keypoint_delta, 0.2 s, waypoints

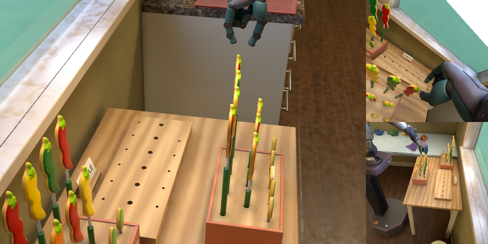R 135 463 1009, -2 100 1, -98 -2 22, 13, tips 15 28 125, 15 66 126, 6 44 73, -10 40 66, -21 39 60. Base. Camera 863, 1 56 83, 100 -2 0

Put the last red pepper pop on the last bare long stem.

R527460519497499501506500499t500500500i500500500m500499501r500500500l500500500 B500500500
